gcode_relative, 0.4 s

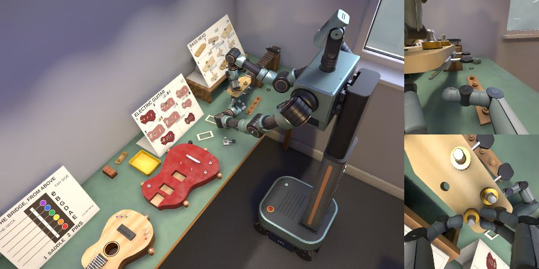R 604 -115 144, 0 0 -100, -79 61 0, 26, tips 0 -22 129, 12 21 130, -12 21 131. L 506 -114 81, -12 -99 -5, -99 12 -9, 57, tips 0 -28 106, 12 -103 129, -12 -100 131. Base. Camera -243 1240 1497, 43 -52 -74, -81 -59 -6

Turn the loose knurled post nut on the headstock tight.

T1 G91 G1 X0.2 Y-0.5 Z-0.5 A0.0 B0.2 C2.2 S14.5
T1 M100 (thumb) 0.0 6.4 1.0
T1 M100 (index) 0.0 -4.6 0.1
T1 M100 (middle) 0.0 -5.1 -0.9
T2 G91 G1 X0.0 Y0.0 Z0.0 A0.0 B0.0 C0.0 S58.3
